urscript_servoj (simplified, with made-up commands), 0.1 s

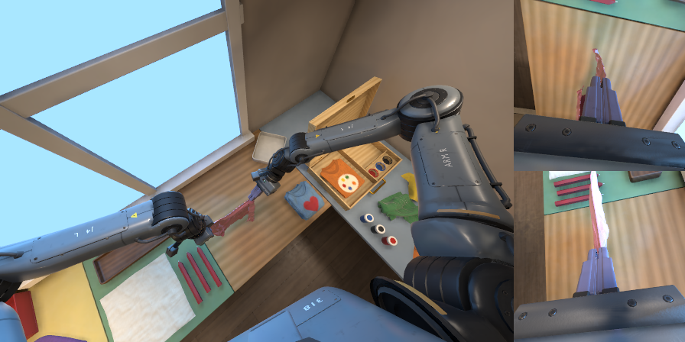R joints 88 45 -125 109 -23 17 -132, 384 -84 287, -15 66 -73, 97 23 1, 2. L joints 87 31 -112 122 -71 -15 102, 337 125 290, 0 -1 -100, 97 23 0, 2. Torso joints 636. Base. Head -25 67. Camera 213 -24 966, 36 -17 -92, -42 -91 0
right: servoj([1.5333, 0.7858, -2.1898, 1.8952, -0.4093, 0.2964, -2.3051])
right: rq_move(250)
left: servoj([1.5186, 0.5364, -1.9552, 2.1277, -1.2318, -0.2543, 1.7852])
left: rq_move(250)
set_torso([0.636])
set_base([0.000, 0.000, 0.0000])
set_head([-0.4290, 1.1621])

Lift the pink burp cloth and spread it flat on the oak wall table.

right: servoj([1.5383, 0.7860, -2.1911, 1.8958, -0.4183, 0.2904, -2.2987])
right: rq_move(255)
left: servoj([1.5194, 0.5364, -1.9570, 2.1279, -1.2372, -0.2521, 1.7865])
left: rq_move(255)
